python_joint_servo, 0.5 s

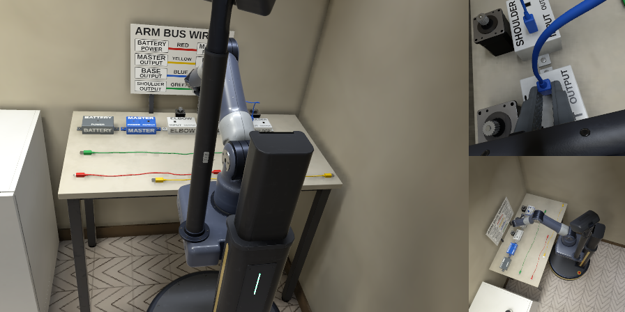R joints -7 59 65 -45 70 119, 610 -83 68, -2 -67 -75, -100 2 1, 15. Torso joints 483. Base. Camera -865 347 911, 78 -27 -56, -22 -96 15
arm.servo_j([-0.117, 1.034, 1.141, -0.779, 1.219, 2.079])
arm.gripper.move(0.015)
torso.move(0.483)
base.move(0.000, 0.000, 0.000)

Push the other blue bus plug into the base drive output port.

arm.servo_j([-0.116, 1.059, 1.141, -0.784, 1.198, 2.096])
arm.gripper.move(0.000)
